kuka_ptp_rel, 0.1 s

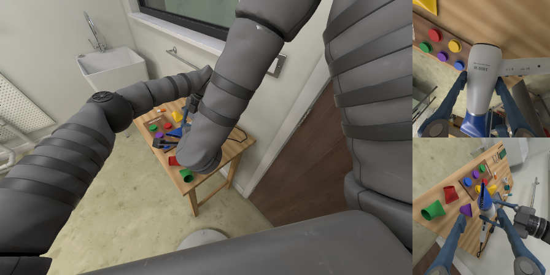R joints 137 -4 -134 138 -152 72 -133, 453 -5 235, 75 10 -65, 66 -4 75, 80. L joints 89 -7 -97 53 -138 129 -30, 573 -24 158, -8 32 -94, -69 -70 -18, 69. Camera 96 -14 643, 64 -12 -76, -18 -98 0

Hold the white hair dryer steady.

R: PTP_REL {A1 -1.10, A2 0.01, A3 -0.53, A4 0.78, A5 -1.30, A6 1.38, A7 2.05}
L: PTP_REL {A1 -0.54, A2 0.45, A3 0.95, A4 1.13, A5 -0.29, A6 -2.74, A7 -0.64}
L: GRIP(59.5)
